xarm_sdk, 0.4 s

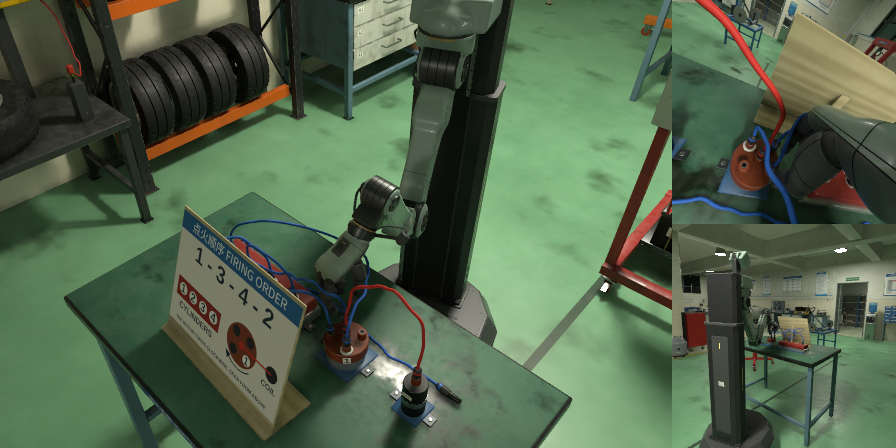R 672 2 942, 8 13 -99, 84 -55 0, 17, tips 21 31 149, 20 83 150, 8 52 89, -13 48 80. Base. Camera 1470 389 1920, -68 -35 -64, -45 90 -1
arm.set_servo_cartesian([672.5, 1.6, 942.2, -179.9, -8.6, 56.8])
arm.set_gripper_position(126)
arm.move_thumb(20.5, 31.2, 148.7)
arm.move_index(19.8, 83.0, 149.9)
arm.move_middle(8.3, 51.9, 88.8)
arm.move_ring(-13.5, 48.3, 79.9)
base.move(0.0, 0.0, 0.0)

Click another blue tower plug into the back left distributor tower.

arm.set_servo_cartesian([667.7, -6.7, 977.5, -181.7, -8.9, 57.6])
arm.set_gripper_position(145)
arm.move_thumb(20.7, 30.0, 148.7)
arm.move_index(18.6, 84.7, 149.6)
arm.move_middle(8.3, 51.7, 89.0)
arm.move_ring(-13.5, 48.1, 79.3)
